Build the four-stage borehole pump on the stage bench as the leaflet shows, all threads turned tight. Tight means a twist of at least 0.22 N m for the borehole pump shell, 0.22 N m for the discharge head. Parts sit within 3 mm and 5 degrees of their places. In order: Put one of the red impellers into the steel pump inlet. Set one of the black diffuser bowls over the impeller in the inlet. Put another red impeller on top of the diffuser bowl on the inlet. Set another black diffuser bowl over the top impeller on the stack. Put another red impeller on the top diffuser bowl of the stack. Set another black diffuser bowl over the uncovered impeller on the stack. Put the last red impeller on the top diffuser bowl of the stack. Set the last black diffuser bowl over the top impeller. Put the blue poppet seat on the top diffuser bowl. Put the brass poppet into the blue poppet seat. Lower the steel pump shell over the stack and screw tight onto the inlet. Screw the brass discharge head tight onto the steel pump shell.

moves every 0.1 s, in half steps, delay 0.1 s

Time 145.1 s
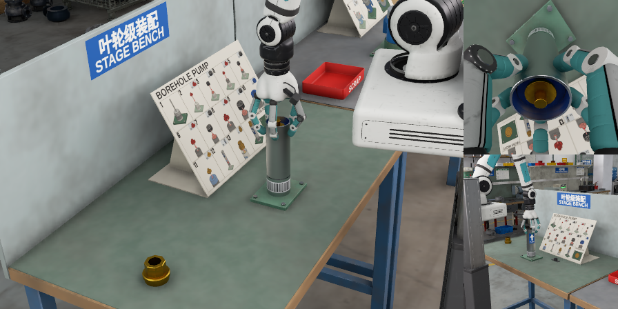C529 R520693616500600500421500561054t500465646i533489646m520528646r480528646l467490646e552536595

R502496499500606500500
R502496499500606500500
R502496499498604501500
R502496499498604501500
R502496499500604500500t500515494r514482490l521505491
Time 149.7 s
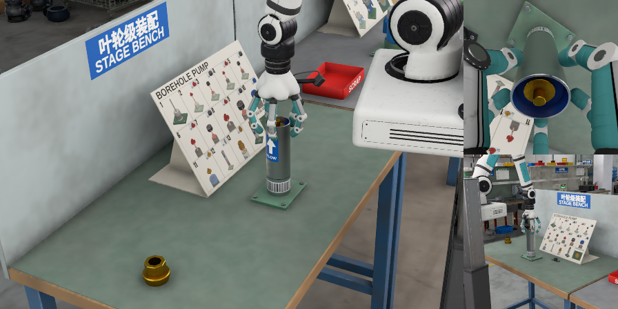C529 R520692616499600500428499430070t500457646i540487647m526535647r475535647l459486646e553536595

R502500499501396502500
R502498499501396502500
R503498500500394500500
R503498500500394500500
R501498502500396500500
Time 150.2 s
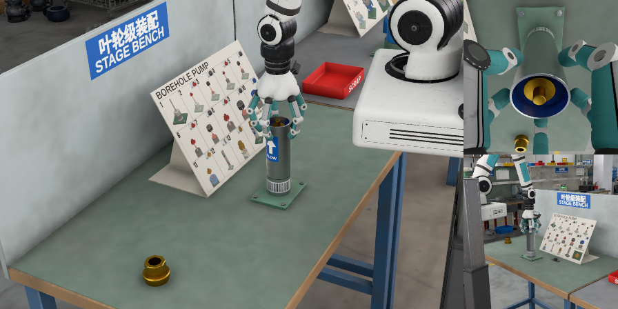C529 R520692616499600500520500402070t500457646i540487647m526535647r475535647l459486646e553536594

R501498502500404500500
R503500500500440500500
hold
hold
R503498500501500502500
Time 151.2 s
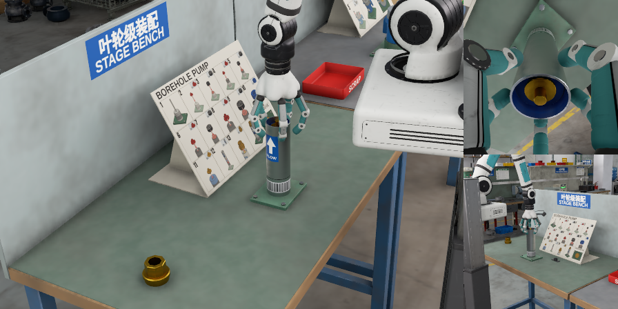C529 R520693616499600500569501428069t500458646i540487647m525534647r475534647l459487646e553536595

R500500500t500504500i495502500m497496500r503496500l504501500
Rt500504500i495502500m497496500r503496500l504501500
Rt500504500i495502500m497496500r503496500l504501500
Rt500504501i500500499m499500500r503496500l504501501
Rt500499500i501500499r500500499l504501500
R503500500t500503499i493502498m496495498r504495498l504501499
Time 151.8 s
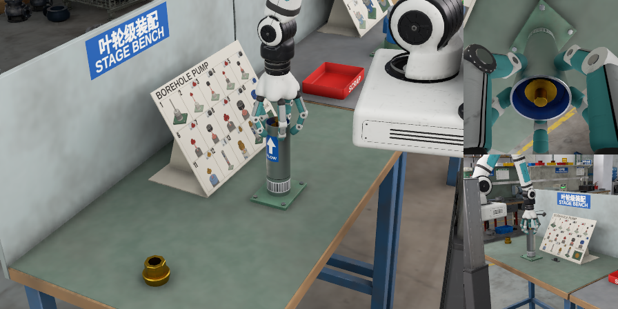C529 R520693616499600500569501428057t500464647i535488647m522530647r479529647l465489647e552536595

Rt500509496i483505495m490486494r509488494l512504495
Rt500516494i476508491m486480490r514481491l520506491
R503498500500506500500t500516494i476508490m486480490r514480490l522507490
R503498500500532500500t500516494
R503498500498562501500
R503498500498584501500m487481490
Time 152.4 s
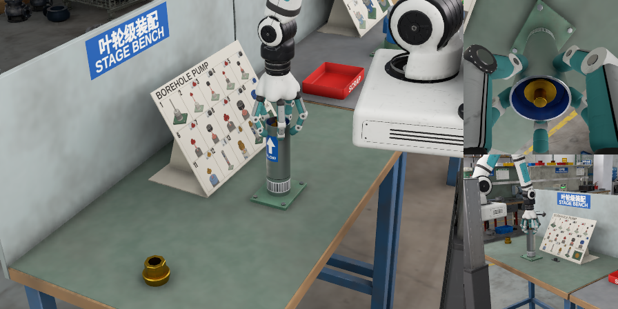C529 R520693616499600501561501421054t500465646i533489646m520528646r480528646l467489646e552536595

R503498500499596498500
R503498500499602498500
R503498500500602500500
R503498500498602501500
R503498500498604501500
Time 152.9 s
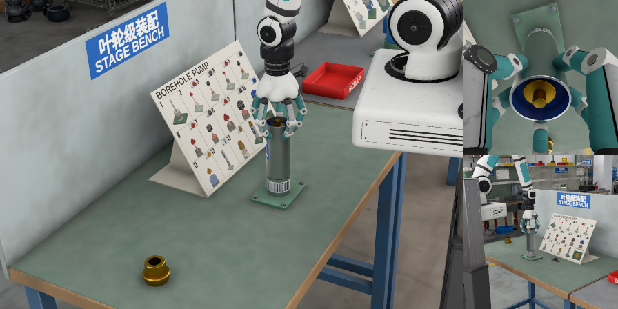C529 R520693616500600500477500403054t500465646i533489646m520528646r480528646l467489646e552536595

R503498500500604500500
R503498500500602500500
R503498500498602501500m488480490
R503498500498602501500
R503498500498602501500
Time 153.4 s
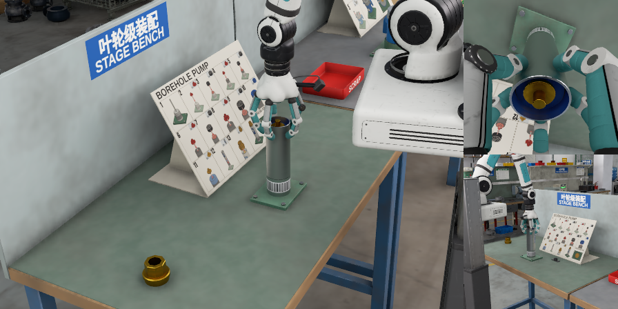C529 R520693616499600500406500465054t500465646i533489646m520528646r480528646l467489646e552536595

R503498500498602501500
R503496500498604501500
R503496500500604500500
R503498500500602500500
R502496499498602501500
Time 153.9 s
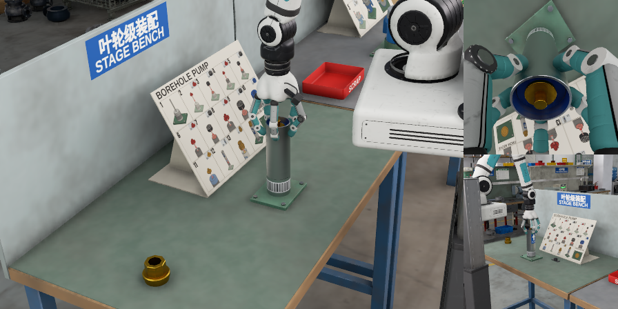C529 R520693616500600500419500558054t500465646i533489646m521528646r480528646l467490646e552536595

R502496499498602501500
R503496500500602500500
R502496499500602500500
R502496499500602500500
R502496499500598500500
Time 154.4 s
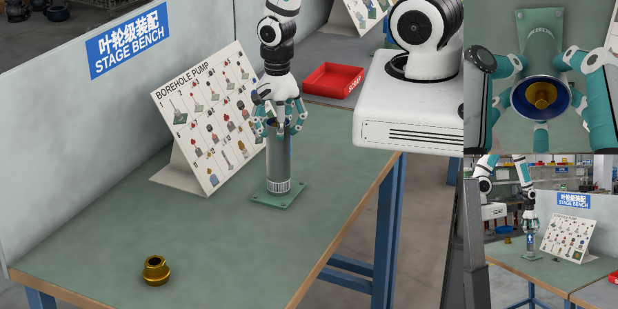C529 R520693616500600500502500600054t500465646i533489647m521528646r480528646l467490646e552536595

R502496499500576500500
R502496499501552502500i478510490r511479490l522504490
R502496499501542502500
R502496499500540500500
R500496500500540500500i478512489m484482490r509478490l522502490
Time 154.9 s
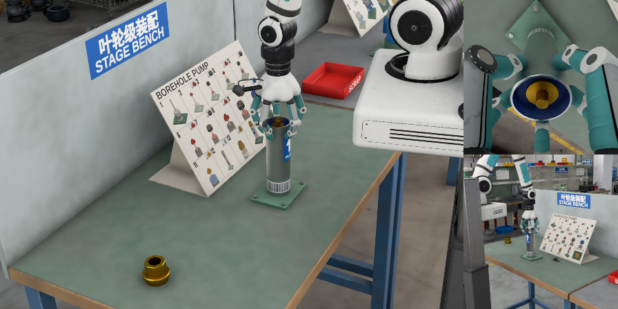C529 R520693616499600500562500578054t500465646i533487647m522527646r482529646l467491646e552536595

R500496500500536500500
R501496502500524500500i479516489m482484490r507477490l523498490
Ri481518490m480486490r506476490l524495490
Rt500516493i481520490m479488490r505475490l525493490
hold
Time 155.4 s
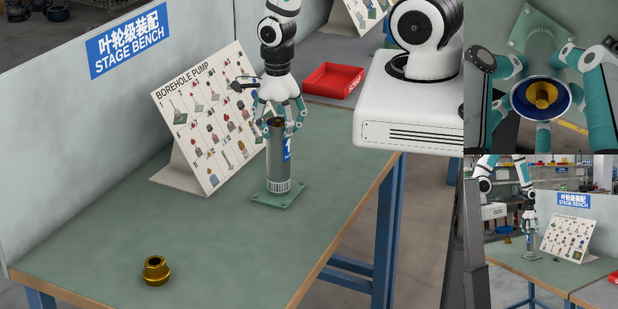C529 R520693616500600500578500562054t500465646i531484646m525524646r483530646l466495646e552536595

Ri482521490m477488491r504474490l525491490
Ri482522490r504474490l526490490
R502494499m477489490
Rm477489490l525498490
R504494499m476488489r505474489l523501490
R504494499498508501500
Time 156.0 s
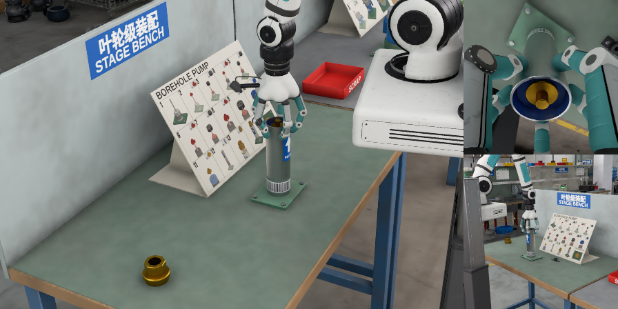C529 R520693616500600500578500563054t500466646i532488647m523526647r481530647l468486646e552536595

hold
Rm477488489r505474489l523502490
Rt500508498i489507496m490492496r505488496l512501496
R504492499t500501500i499500500m500499500r501500500l501500500
Rt500499500i501500500m501500500r500501500l500499500
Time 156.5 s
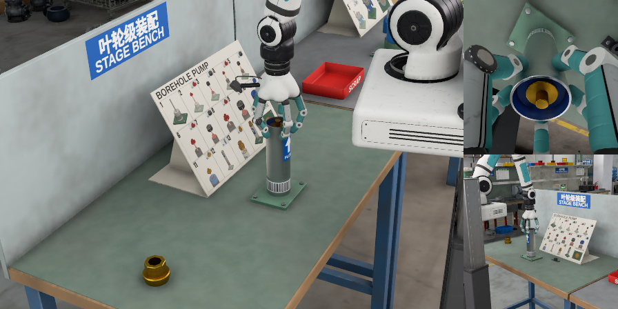C529 R520693616499600500578500563055t500465646i532487647m523527647r480530647l467487646e552536595

Rm500501500l500499500
Rt500500499i500501499r499500499l499499499
Rt500499499i500501499m499501499
R503488500t500495500i504500499m501504499r497504500l495499500
R503472500t500491500i509499499m503509499r495506500l493499500
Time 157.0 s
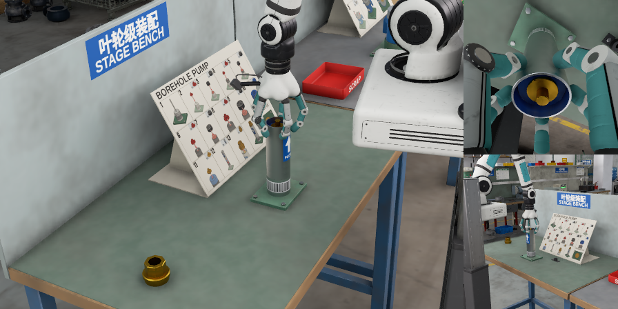C529 R520692616499600500580501560059t500463646i535486647m525529647r480531646l466486646e553536595

R498452494500494500500t500493501i508500500m502508500r495505501l493500501
R490434485500482500500t500497501i505500500m501505500r496502500
R476442468500472500500i501500500m500501500l498501500
R458468449500466500500l499501500
R446492438500464500500
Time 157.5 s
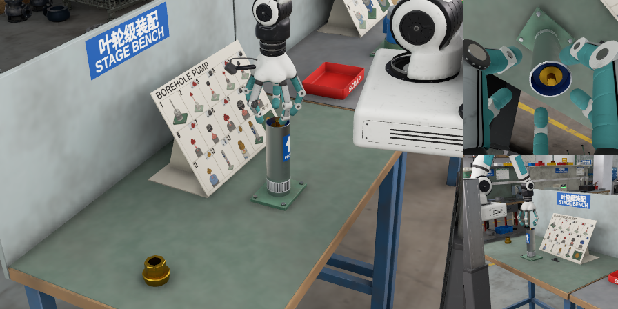C529 R516679611499600500569501572073t500456647i543486646m527536647r474536647l459486646e562530586

R442504436500464500500
R442510436500462500500
R445516434498464501500
R446522435498464501500
R448526437498464501500
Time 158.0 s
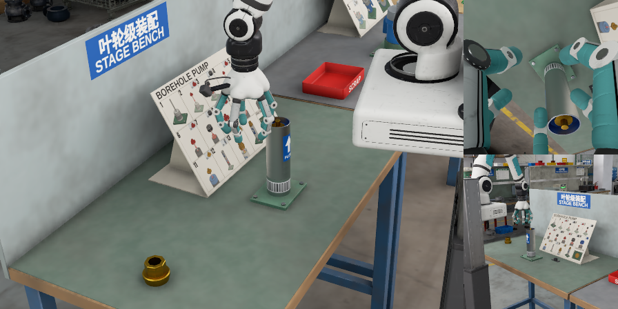C529 R500682593500600501540500592073t500456647i543486646m527536647r474536647l458486646e553532580

R449528438498464501500
R449530441498464501500
R449532441498464501500
R450532440498464501500
R450532440498464501500
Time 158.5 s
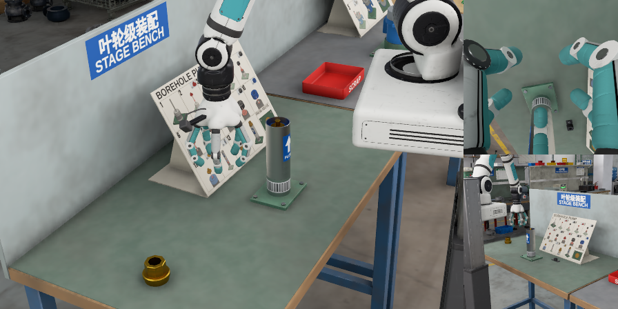C529 R484691576500600500506500600073t500456647i543486646m527536647r474536647l458486646e539540573

R449532441498464501500
R449532441501464502500
R450532440501464502500
R450532440498464501500
R449532441498464501500
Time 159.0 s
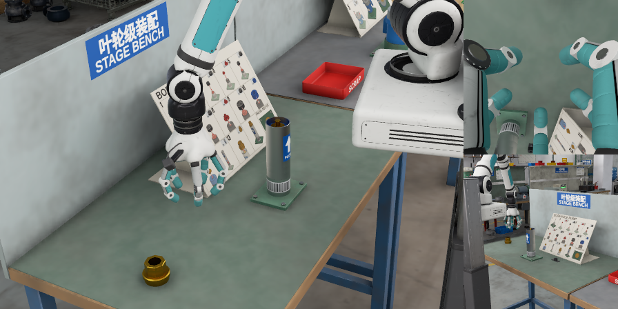C529 R470700559500600501472499596073t500456647i543486646m527536647r474536647l458486646e526551564

R449532441498464501500
R450532440498464501500
R451532442498466501500
R454530445498470501500
R462524454498478501500
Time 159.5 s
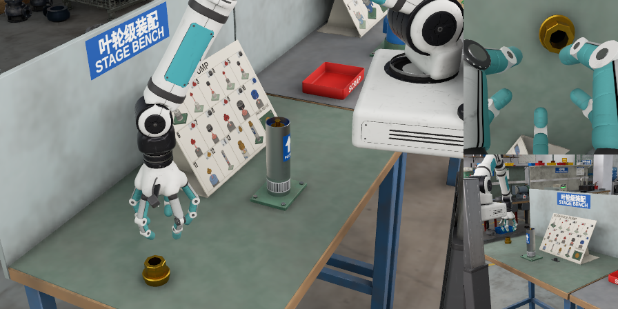C529 R455710542500600500441500581073t500456647i543486646m527536647r474536647l458486646e517564555

R474516469
R486506483
R495500494
hold
hold
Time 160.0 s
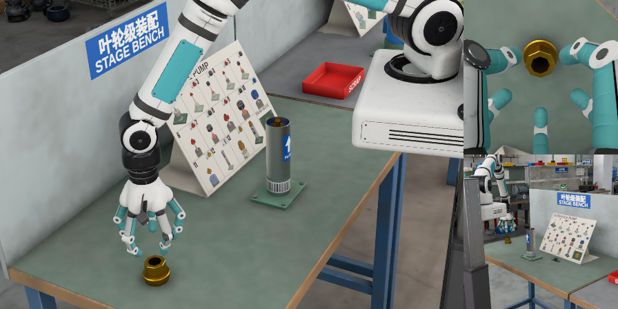C529 R449713535500600500436500577073t500456647i543486646m527536647r474536647l458486646e513572551

hold
hold
R504498502
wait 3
R501512502t500504500i497501500m498498500r502497500l503501500
R501528502t500506500i496502500m497496500r503496500l504502500
R503540503t500506500i496502500r503496500l504502500
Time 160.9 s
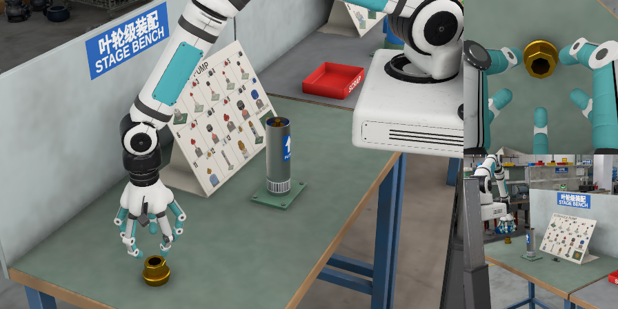C529 R449715536500600500436500577070t500458647i541486646m526535646r475535647l459487646e513573551

R501546502t500506500i496502500m497496500r503496500l504501500
R501544502t500506500i496501500m497496500r503496500l504501500
R503540503t500506500i496501500m497496500r503496500l504501500
R501532502501500502500t500506500i496501500m497496500r503496500l504501500
R503524500t500506500i496501500m497496500r503496500l504501500
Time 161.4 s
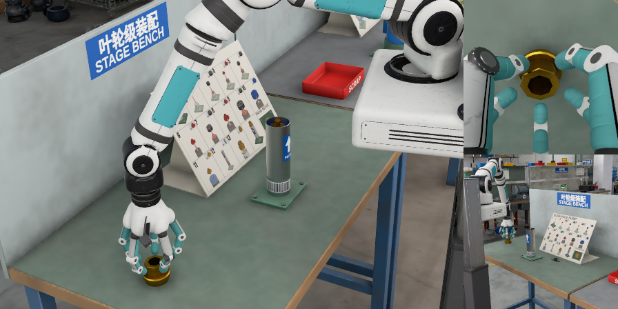C529 R449728536500600500436500577054t500467647i536488646m522529646r479529647l465489646e509582550

R503512500t500506500i496501500m497496500r503496500l504501500
Rt500506500i496501500m497496500r503496500l504501500
Rt500501500i496502500m497496500r503496500l504502500
Rt500500499i496502500m497496500r500499500l504502500
Ri496502500m497496500l504502500
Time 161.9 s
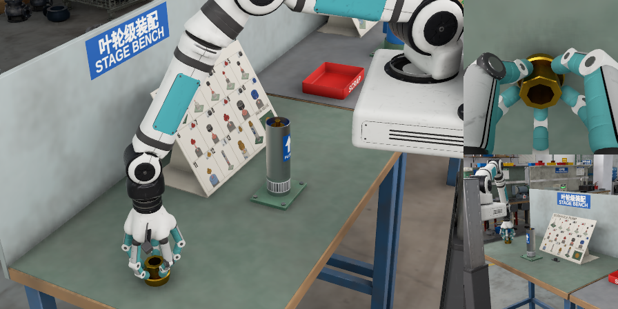C529 R449730536499600500436499577043t500472648i530490646m518524647r482525647l471491646e508585550

Ri496501500m497496500l504501500
Ri495501500m499500500l500499500
Rt500504498i496501498m497496498r504495498l505501498
Rt500511496i488504495m492489494r509488494l513504494
Rt500516492i481506489m487482488r514482489l521507489
Rt500517492i479507488m486481487r514481488l522507488
Ri480507489
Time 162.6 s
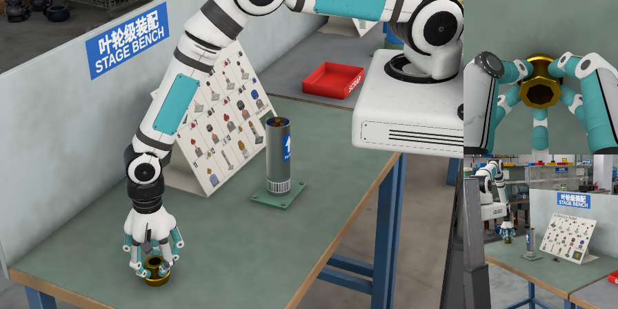C529 R449730536499600500436499577038t500473646i526491646m515521646r483523646l474492646e508585550

Rm487482488
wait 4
R501494502
hold
hold
R503478500
R505458503500498500500
R517438514500490500500t500515493i481508489
R533424530500482500500
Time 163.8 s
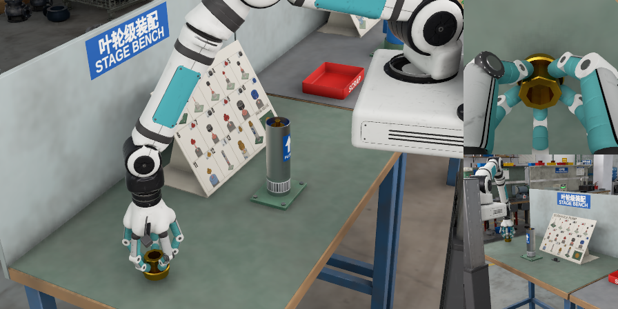C529 R450725536499600500435499576038t500473646i525491646m515521646r483523646l474492646e509582550

R548426546500478500500
R561440558500478500500
R567448562500476500500
R567446562500476500500
R567446562500478497500
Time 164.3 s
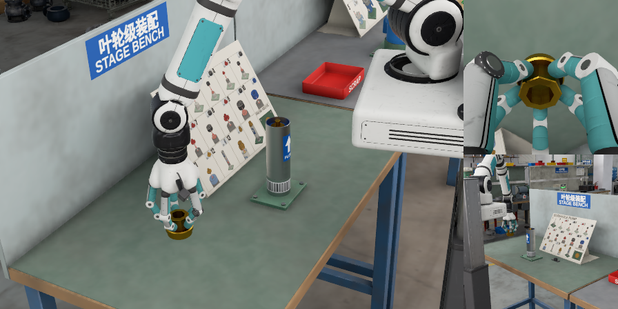C529 R464708550498600500420499560038t500473646i525492646m515521646r483523646l474492646e518561558

R567446562500478497500
R567448562502476499500
R568446563500476500500
R567446562500478500500
R565448563502478499500i481509490l522506489
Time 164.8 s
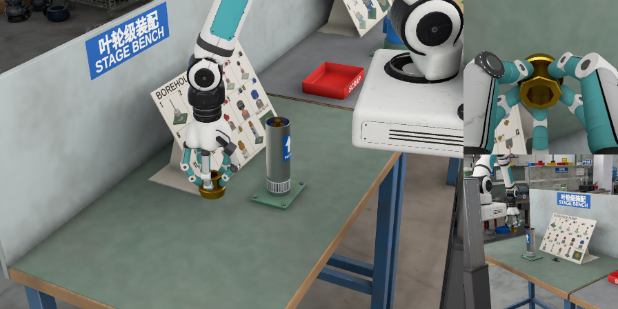C529 R482694567499600499409499541038t500473646i525492646m515521646r483523646l474492646e532545567

R565448563502476499500
R565448563502476499500
R566448564502478499500
R566450567500478500500
R563454570500476500500
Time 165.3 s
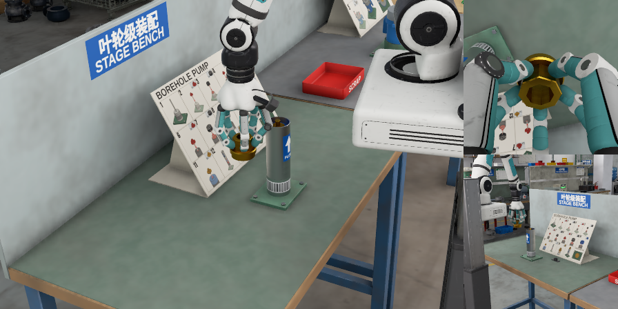C529 R500681584499600500402499520038t500473646i526492646m515521646r483522646l474492646e551532575

R561458574502476499500
R555470582502478499500
R547482588502478499500
R541490583502482499500
R533494571502486499500
